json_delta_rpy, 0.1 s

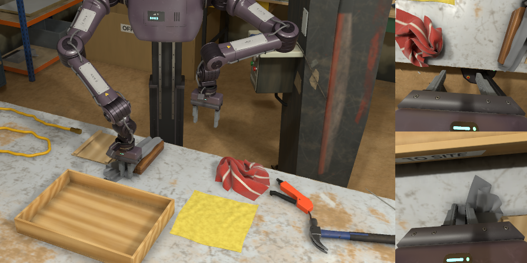R 484 -130 17, 0 0 -100, -38 -92 0, 21. L 350 162 172, 0 0 -100, -38 -92 0, 72. Base. Camera 1945 68 1114, -85 3 -53, 2 100 3

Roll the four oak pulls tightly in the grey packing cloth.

{"right": {"position": {"x": 0.1, "y": -0.4, "z": 0.3}, "grip": 0.15}}
